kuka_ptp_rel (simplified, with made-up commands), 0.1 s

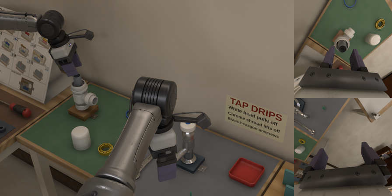R joints 94 29 -83 81 -88 100 -127, 603 -151 307, 0 0 -100, 0 -100 0, 94. L joints 89 79 -94 104 88 -68 1, 492 473 195, 25 -11 -96, -39 -92 1, 44. Torso joints 470. Base. Camera 417 -823 1003, 19 77 -60, 96 -29 -6

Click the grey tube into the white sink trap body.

R: PTP_REL {A1 -0.07, A2 -0.03, A3 -0.04, A4 -0.09, A5 -0.09, A6 -0.10, A7 -0.08}
L: PTP_REL {A1 0.69, A2 -2.25, A3 -1.35, A4 -2.03, A5 0.19, A6 -3.27, A7 0.15}
SET_torso({t1 1.3})
